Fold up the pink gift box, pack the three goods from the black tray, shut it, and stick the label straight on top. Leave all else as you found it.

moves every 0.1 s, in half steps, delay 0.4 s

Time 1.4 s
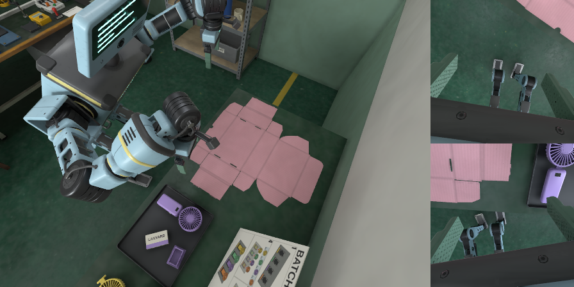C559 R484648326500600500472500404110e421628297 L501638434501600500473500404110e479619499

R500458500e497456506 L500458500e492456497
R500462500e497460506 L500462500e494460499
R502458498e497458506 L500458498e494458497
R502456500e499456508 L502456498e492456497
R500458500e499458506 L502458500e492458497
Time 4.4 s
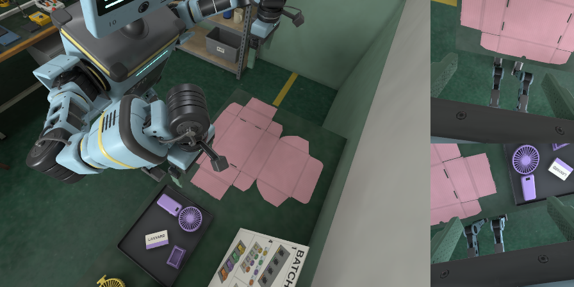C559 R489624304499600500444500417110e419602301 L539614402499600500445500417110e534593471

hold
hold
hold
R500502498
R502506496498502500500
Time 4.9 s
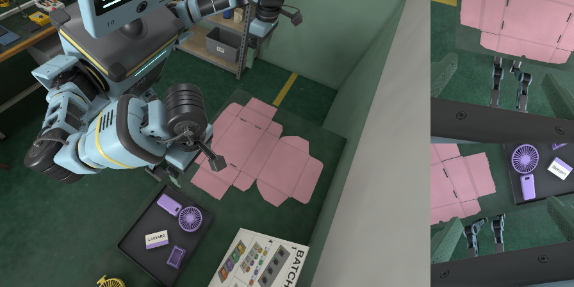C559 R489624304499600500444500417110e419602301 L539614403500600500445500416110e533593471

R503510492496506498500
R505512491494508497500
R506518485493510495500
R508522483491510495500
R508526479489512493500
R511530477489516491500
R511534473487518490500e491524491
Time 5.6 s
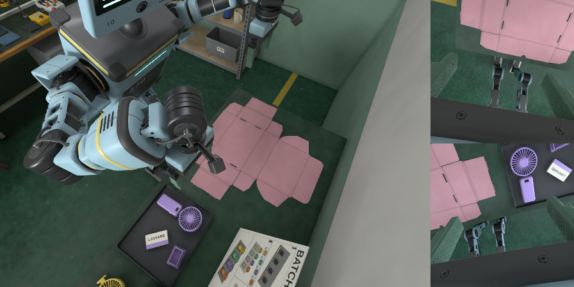C559 R490626303501600497441498419110e419603300 L539614403500600500445500417110e533593471

R512536469485518488500e491530489
R514538467483518486500
R514538465482518484500
R514544465480518482500
R514540465480518478500
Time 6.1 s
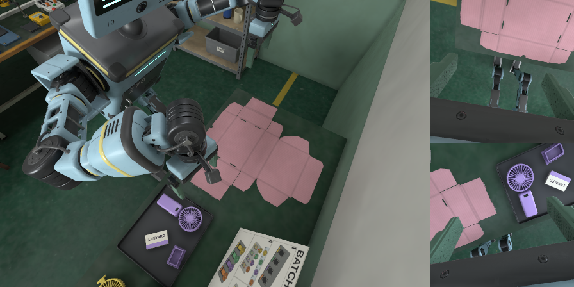C559 R492634296507599485430494429110e416609297 L539614403500600500445500416110e533594471

R514538467481518476500
R516538470481516474500
R519534472479512471500e477538489 Le500500500
R521530476479506469500
R524524483480500467500
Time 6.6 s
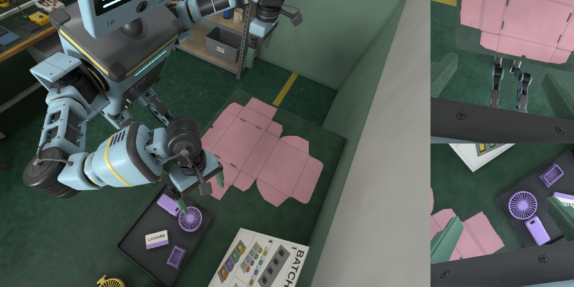C559 R496645287519592467418496443110e411615294 L539614403500600500445500417110e533593471

R528518487478496465500
R533508496478488465500
R540498503474478467500
R549484512467470470500
R558470521461460473500
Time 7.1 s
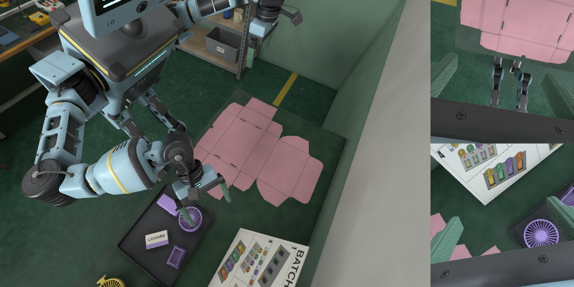C559 R502653280543573447416511447110e404624292 L539614403500600500445500417110e533593471

R567456530450450480500
R570446538437444487500
R571438546425442489500e514512504
R568436552416444492500e520512504
R562440555412450496500e524506505
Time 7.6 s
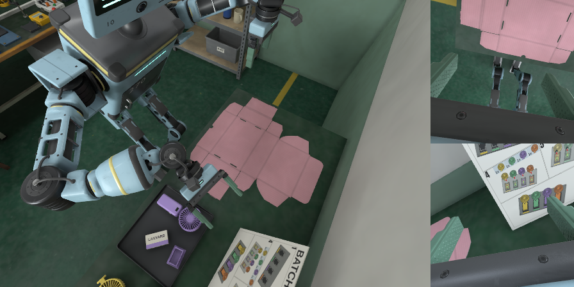C559 R515649283572544446436511424110e401630291 L539614403500600500445500417110e533593471

R556446557410456498500e526502505
R550450558408460495500e526498505
R543460559406464495500e529502507
R537468563406466493500e527500507
R531478564404468493500e527500507
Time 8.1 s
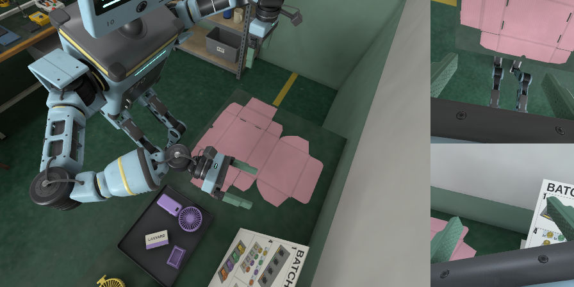C559 R533634296595508471479451416110e406632292 L539614403500600500445500416110e533593471

R527490565402470491500e525498507
R524494567403470489500e529498509
R519506565403470489500
R515518562403468487500
R512528556405468485500
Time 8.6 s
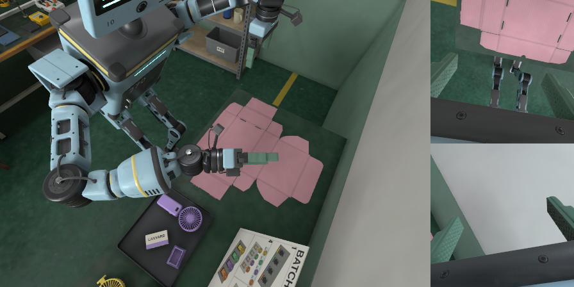C559 R543625313600493505494402482110e413631294 L539614403500600500445500416110e533594471

R508536553405468485500e529498511
R503540547407468483500e523488509
R499546540407466483500
R498556532411464486500
R495556524413462484500
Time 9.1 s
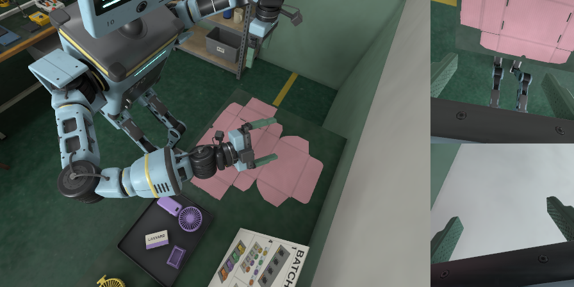C559 R548629330593502537476425562110e421631297 L539614403500600500445500416110e533593471

R492562517417460486500
R489564509421458489500
R486562500425458489500
R485562494428458492500
R481558488432456494500
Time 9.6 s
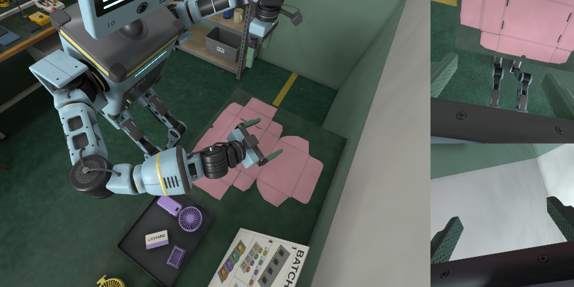C559 R547643339579529555444497583110e428630300 L539614403500600500445500417110e533594471

R480556482436454497500
R479552475440456499500e520500514
R479548471444456500500
R478544467447456502500
R476540467453458507500e517496512
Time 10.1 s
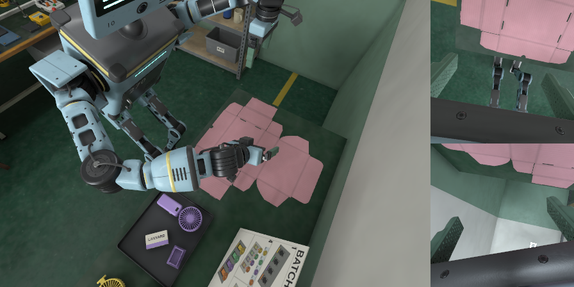C559 R543660338560561553420546538110e433628304 L539614403500600500445500417110e533594471

R474532465457460509500e517498512
R474528465461462510500e517498512
R476522465463462510500e513494512
R476522465467464510500e513496510
R476516465470468513500e511496509
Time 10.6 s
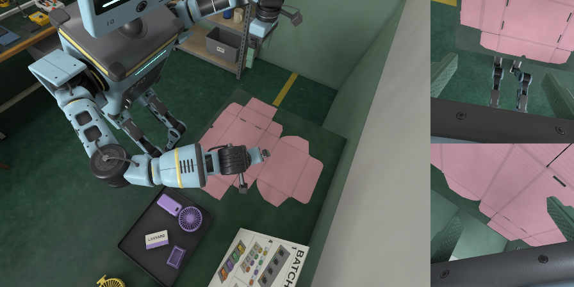C559 R536672329539584537415548479110e438628307 L539614403500600500445500416110e533594471

R477512469474470513500e513496512
R479510471478472514500e511498511
R479508473481476512500e511498507
R481506476483478512500e509498507
R482500478484480512500e511496509
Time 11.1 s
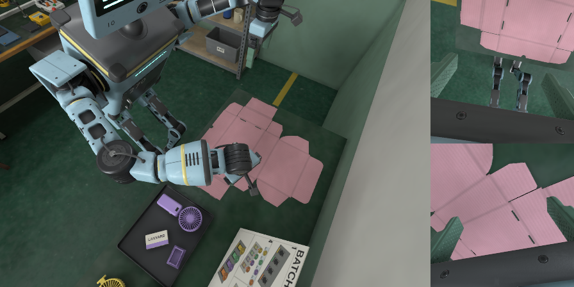C559 R530677320520596519425528440110e441627310 L539614403500600500445500417110e533593471

R484502480489484511500e509498507
R488500484491486509500e504498504
R489500487491488507500e504500502
R491498491493492505500
R495498493496494504500
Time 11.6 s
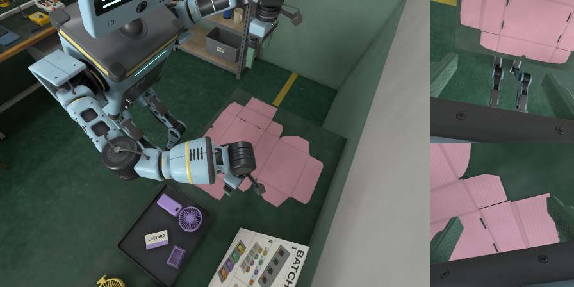C559 R524678313506600506438509422110e444626312 L539614403500600500445500417110e533593471

R496500496498496504500
hold
hold
R500502500500500500460 L504506500500500500460
R498514500500500500460 L522538501500500500460e502500516
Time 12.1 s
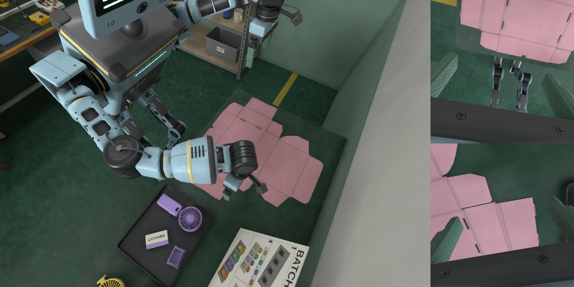C559 R522678311501600501445501416110e445626312 L539614403500600500445500417110e533594471

R498528500500500500460 L542572503500500500460e505502529
R500534498498500500460 L552588504500500500460e509516527
R500534500498500500460 L552590504500500500460
R500534500500500500460 L552592502500500500460
R500532500500500500460 L552590502498500500460
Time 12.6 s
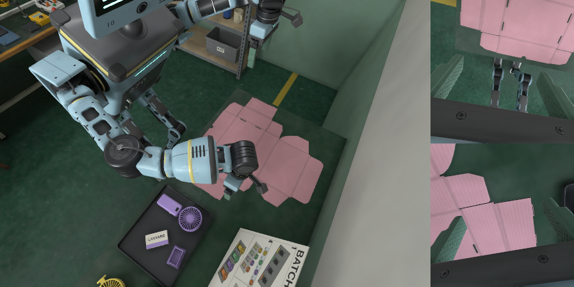C559 R522681310500600500445500416079e444627312 L543622403500600500445500417074e534594474

R500534502500500500465 L552590504498500500469
R502534504 L552590504e512542501
R502532504 L552590504500498498500e508534501
R502532504 L550590502
R502530502 L552590502
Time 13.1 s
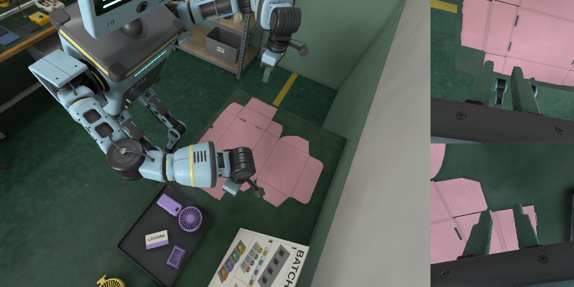C559 R522689310500600499446500416014e444631312 L556643404499600500445500417009e538606477

R504528502 L552590502
R504524502 L552588502
R502520502 L550588504
R500516502 L546590501
R500514500 L536592498
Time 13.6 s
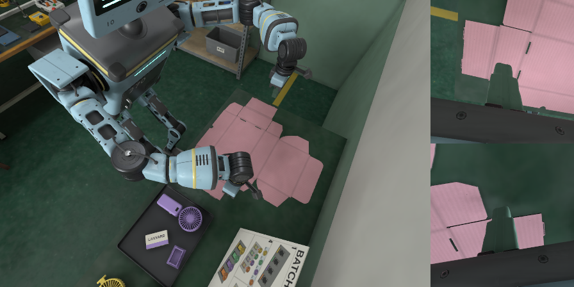C559 R522698311500600499445500416000e445635314 L569668405500600500446500416000e540617475

R500514500 L519588494
R500514500 L505582493
R500512500 L499564494
R500512500 L498546498
L500524498
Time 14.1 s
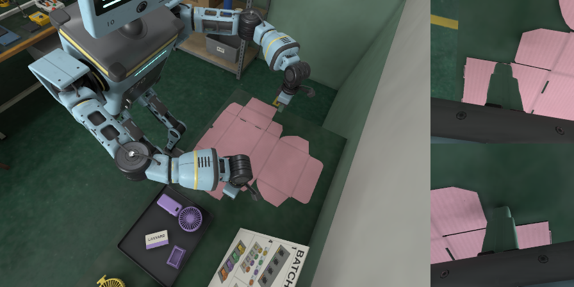C559 R522702312500600499445500416000e446638315 L581692405499600500446500416000e540630469

hold
hold
R503508508 L497510494
R508504515 L493504487
R512502521502498500500 L490502481
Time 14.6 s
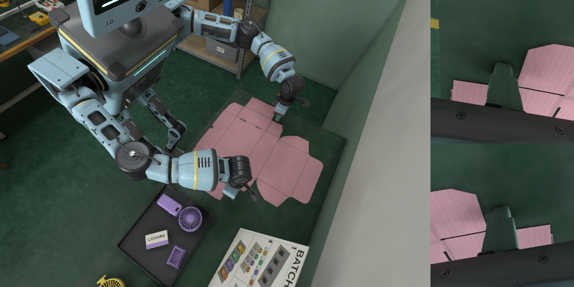C559 R522703312501600499445500416000e446638315 L581703404500600500446500416000e539635467

R511502525 L486502484e501492494
R495502546 L478502518
R480504568 L472502553
R472504585 L467502575
R472498585502500500500 L468498571
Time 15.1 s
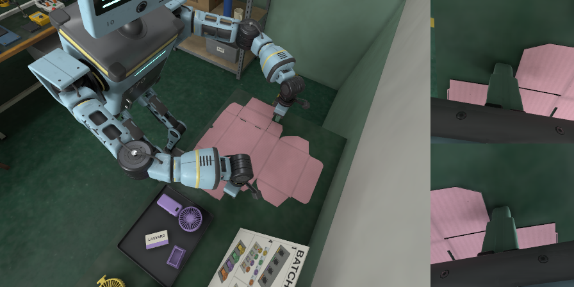C559 R524703314500600500446500416000e447638316 L580703402500600500446500416000e539634466

R485474561 L477472540
R501452530 L485454506
R498484502 L500484502
R490534485 L511532513e500510504
R493540489 L507538509
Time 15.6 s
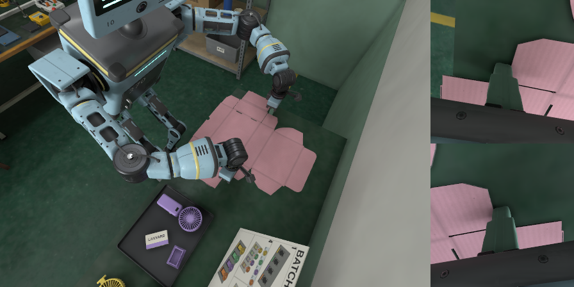C559 R518703331500600499446499416000e444638313 L573702417501600501446501416000e540632485

R505512507 L497512492
R509492513 L491492489
R505482509 L495482493
R507468511 L493466489
R510456515 L492456485
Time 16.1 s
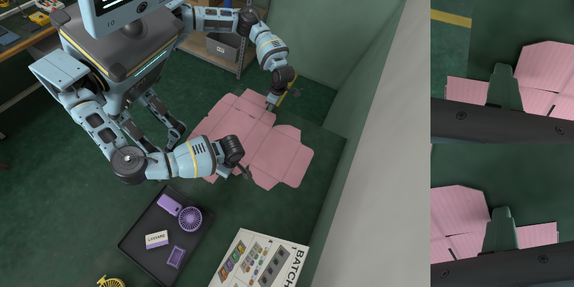C559 R517703331500600500446500416000e443639312 L573703418500600500446500416000e540632485

R518452522504500496500 L487452474496500504500
R523454529507498495500 L482454466491500505500
R530462538509498495500 L477462455489500505500
R537472547511500495500 L474474447489500505500e501488476
R542490551511500493500 L471490440489500507500e499494472
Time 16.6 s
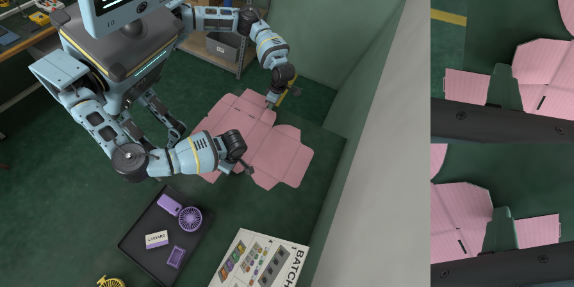C559 R519696333500600500445500416000e445635313 L572695416500600501446501416000e541629484

R544502553511500491500 L471502440489500509500
R542520553511500491500 L468520442489500509500
R539534549511500493500 L472534446489500507500
R530544538509500495500 L477544459491500505500
R519548526 L483550472
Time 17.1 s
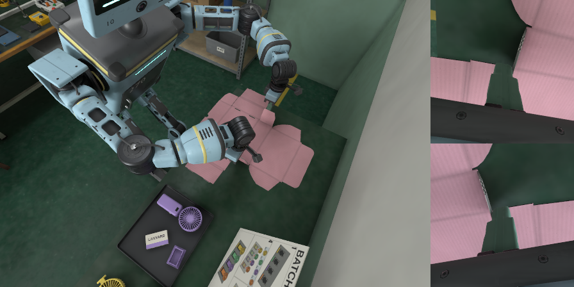C559 R528689344505600508446509417000e451633320 L565688403495600492446490416000e541627478

R511544513 L490544485
R505534507 L495534491
R502518500 L500518498
R498504502 L498504502
R483488510 L483488512e504484519
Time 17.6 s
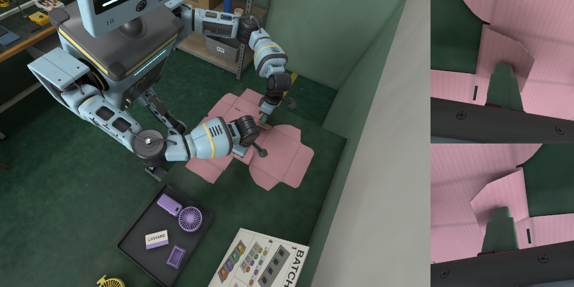C559 R535699355509598515446517417000e456640327 L559698392490598485446482417000e540634472

R463470522 L465470524502500500500
R448460532494500503500 L450460534504500496500
R442464536491500507500 L443464538509500495500
R461480526493500505500 L463480526508500497500
L489492509
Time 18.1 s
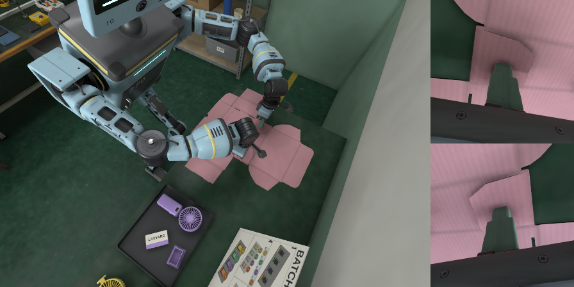C559 R532699357510599514446517417000e454640324 L555698393491599486446483417000e540633475

hold
L500502500
hold
hold
hold
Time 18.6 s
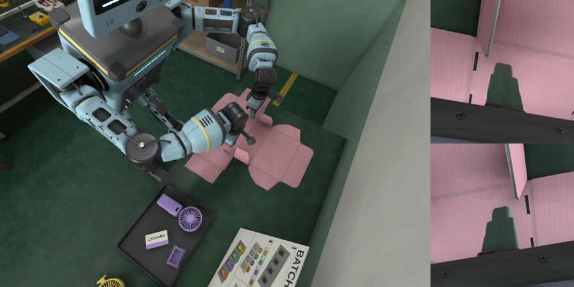C559 R524694362507599510446512417000e452637321 L548693399493599490446488417000e541629480

R455506493498500502500 L489504543502500498500
R409510487496500504500 L478510588504500496500
R389512483493500505500 L472510607507500495500e491492596
R389512485493500505500 L472510607506502497500e483492593
R389512483493500505500 L474512606506500497500e477498592
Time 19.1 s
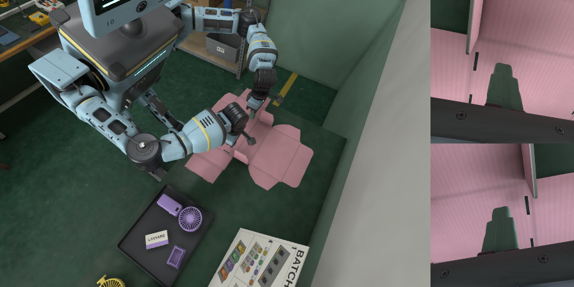C559 R521694362506599509446511417000e450637319 L547693402494599491446489417000e541629483

R393510484493500505500 L474512604506500497500e472500589
R391516485493500507500 L472516603508500497500e468504589
R403514489495500506500 L475514594506500497500e467498577
R426528496496500504500 L476526568506500499500e476504554
R458536501 L480534536504500498500
